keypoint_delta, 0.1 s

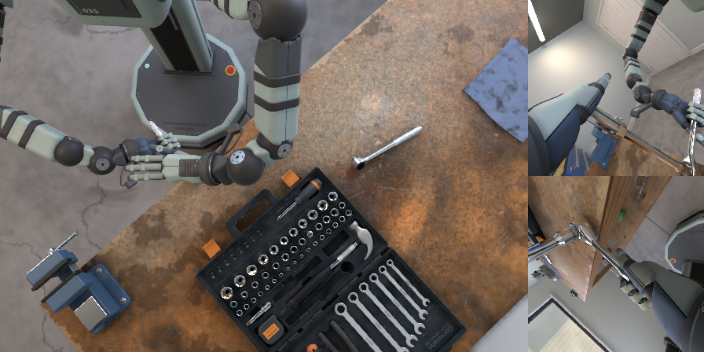R -209 949 201, 88 -31 37, 29 95 10, 0, tips 54 81 66, 19 36 49, 4 36 43, -10 35 39. L -204 810 107, -47 88 -1, 89 47 -1, 25, tips 47 -87 62, 23 -121 81, 4 -129 86, -15 -122 82. Camera 984, 0 99 11, 100 0 0

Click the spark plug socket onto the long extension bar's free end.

R500499500500500499500500499t500499501i500502498m500502501r500502500 L514496494480491512490491506t500500500i500500501m500501501r500500500
